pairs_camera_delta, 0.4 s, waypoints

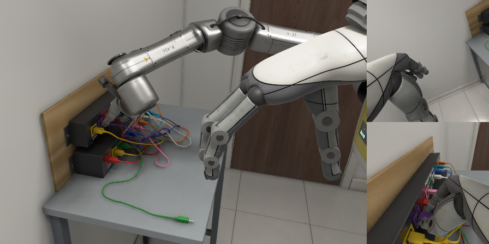R -222 -2 947, -66 57 49, 26 -44 86, 4, tips 16 37 134, 17 65 135, 7 48 67, -11 47 60. L 93 40 341, -4 89 46, 100 7 -6, 104, tips 9 10 133, 25 -112 135, 6 -113 135, -11 -113 131. Base. Camera 585, 4 -89 -46

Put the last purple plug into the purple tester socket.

R: position x=-10 y=+1 z=+5 rotation rx=-0.7 ry=-0.1 rz=+0.1 grip=-4 thumb thumb_x=+5 thumb_y=+39 thumb_z=-20 index index_x=+8 index_y=-39 index_z=-22 middle middle_x=+0 middle_y=+0 middle_z=+0 ring ring_x=+0 ring_y=+0 ring_z=+0 | L: position x=-2 y=+0 z=+1 rotation rx=-0.1 ry=+0.0 rz=-0.1 | base forward=+0 left=+0 turn_left=+0.0
